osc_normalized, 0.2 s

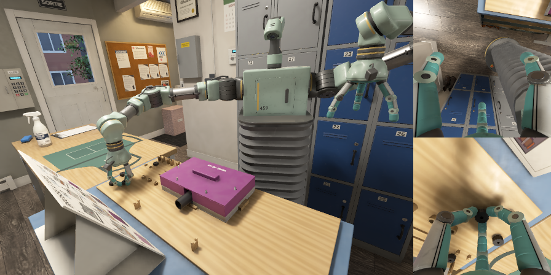R 430 -605 28, 0 0 -100, -26 -96 0, 20, tips 0 -18 146, 15 8 146, -16 10 146. L 344 223 288, 0 0 -100, 21 -98 0, 142, tips 0 82 147, 71 -41 147, -71 -41 147. Base. Camera 1006 -72 445, -91 -25 -34, -24 97 -7

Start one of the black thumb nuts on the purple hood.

[-0.006, 0.002, 0.000, 0.000, 0.000, 0.000, 0.93, 0.000, 0.000, 0.000, 0.000, 0.000, 0.000, 0.000, 0.000, 0.000, 0.000, 0.000, 0.000, 0.000, 0.000, 0.000, -1.00, 0.000, 0.000, 0.000, 0.000, 0.000, 0.000, 0.000, 0.000, 0.000, 0.000, 0.000, 0.000]
